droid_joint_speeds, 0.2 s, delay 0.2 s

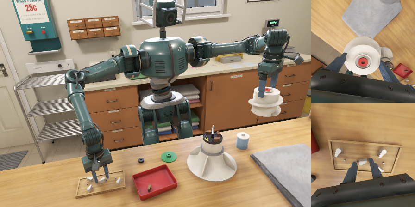R joints 88 64 -121 77 -83 59 1, 456 -468 872, -1 0 -100, 18 -98 0, 36. L joints 100 35 -83 68 93 -105 -124, 561 246 1170, 0 1 -100, 37 -93 -1, 93. Torso joints 474. Base. Camera 1155 -410 1508, -87 26 -43, 32 95 -7

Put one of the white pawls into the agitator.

[0.00, 0.00, 0.00, 0.00, 0.00, 0.00, -0.01, 0.74, 0.00, 0.00, 0.00, -0.01, 0.00, 0.00, 0.00, 0.23, 0.000, 0.000, 0.000, 0.00]
